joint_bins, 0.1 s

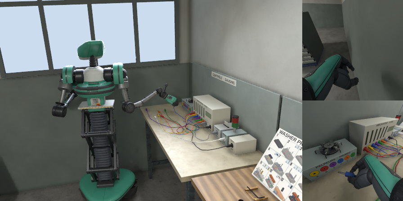R joints -9 3 65 113 -16 -69 84, 152 -704 88, 43 -39 -81, -67 -74 0, 2, tips 15 34 124, 16 57 125, 7 45 63, -10 42 56, -22 42 51. L joints -36 13 0 144 -37 -91 122, 282 365 100, 57 15 -81, 27 -96 2, 13, tips 15 -27 125, 15 -66 125, 6 -43 74, -10 -40 66, -22 -39 60. Torso joints 362. Base. Camera -2094 -369 850, 95 -4 -30, -6 -100 -5

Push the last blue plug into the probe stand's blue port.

135 128 126 127 114 121 138 1 128 128 128 128 128 128 128 128 128 128 128 128 128 128 128 128 128 128 128 128 128 128 34 128 128 128 128 128 128 128 128 128 128 128 128 128 128 128 128 128 128 128
